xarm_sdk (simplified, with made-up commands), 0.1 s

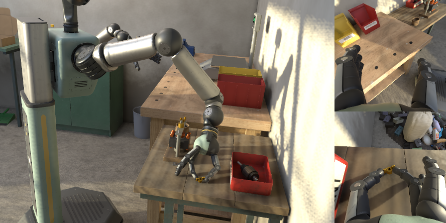R 264 -756 20, -55 -51 -66, -76 63 15, 19, tips 0 -23 145, 23 78 145, 0 13 148, -23 78 145. L 494 77 205, 29 -83 -48, -95 -19 -25, 126, tips 0 76 145, 23 -74 147, 0 -74 147, -23 -74 147. Camera -352 -1507 621, 49 79 -36, 86 -51 5
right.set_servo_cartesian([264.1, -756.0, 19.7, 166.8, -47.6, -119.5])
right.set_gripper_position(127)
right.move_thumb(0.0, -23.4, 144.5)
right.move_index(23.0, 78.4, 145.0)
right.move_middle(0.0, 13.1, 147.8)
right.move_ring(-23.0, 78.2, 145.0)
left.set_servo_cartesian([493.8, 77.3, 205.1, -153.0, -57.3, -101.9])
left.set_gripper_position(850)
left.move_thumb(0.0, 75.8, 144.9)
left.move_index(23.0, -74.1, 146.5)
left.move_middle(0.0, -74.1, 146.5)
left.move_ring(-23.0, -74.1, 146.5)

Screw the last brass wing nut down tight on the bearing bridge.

right.set_servo_cartesian([264.1, -756.1, 19.5, 166.8, -47.6, -119.6])
right.set_gripper_position(116)
right.move_thumb(0.0, -24.4, 144.5)
right.move_index(23.0, 79.4, 145.0)
right.move_middle(0.0, 14.1, 147.8)
right.move_ring(-23.0, 78.3, 144.9)
left.set_servo_cartesian([493.9, 77.3, 205.1, -153.0, -57.3, -101.8])
